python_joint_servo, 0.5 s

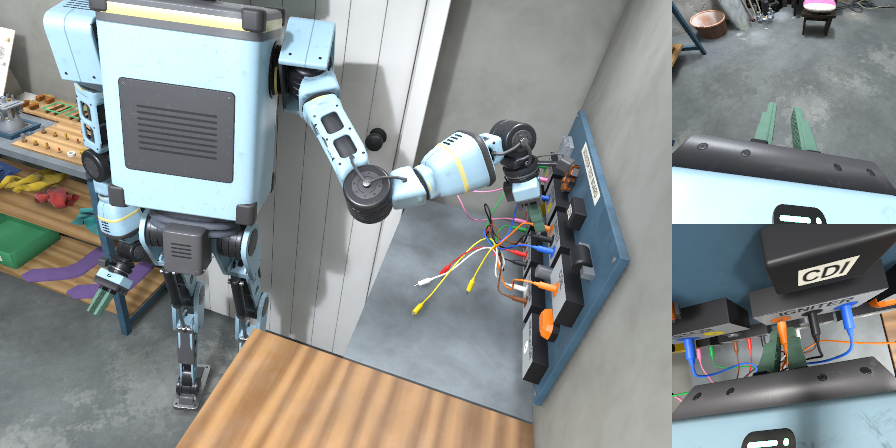R joints -50 25 101 98 44 -89 33, -173 -793 1062, -12 -53 -84, -98 22 0, 10. L joints 18 13 -117 26 92 -58 -1, -119 328 503, -80 25 -55, 42 89 -20, 22. Torso joints 511. Base. Camera -1047 -377 1598, 82 2 -58, 10 -99 11
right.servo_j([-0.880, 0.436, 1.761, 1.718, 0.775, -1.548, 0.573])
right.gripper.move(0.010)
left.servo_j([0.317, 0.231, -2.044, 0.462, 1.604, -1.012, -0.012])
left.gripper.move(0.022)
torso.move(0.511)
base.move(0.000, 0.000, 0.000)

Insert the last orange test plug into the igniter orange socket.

right.servo_j([-0.872, 0.426, 1.756, 1.731, 0.755, -1.525, 0.576])
right.gripper.move(0.000)
left.servo_j([0.318, 0.233, -2.046, 0.470, 1.602, -1.012, -0.004])
base.move(0.000, -0.001, 0.000)
